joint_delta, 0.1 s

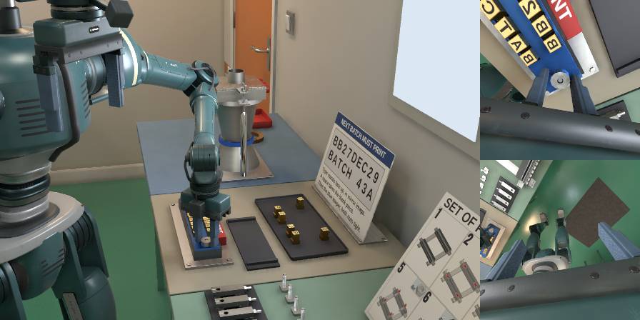R joints 151 41 -119 102 -45 97 -128, 369 -192 520, 0 0 -100, 0 -100 0, 110. L joints 27 71 -69 128 -130 72 146, 266 281 53, 1 0 -100, 100 -7 1, 34. Torso joints 494. Base. Camera 887 -753 749, -42 82 -38, 89 46 0

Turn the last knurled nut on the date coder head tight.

L509499493498505500398488 B500500500
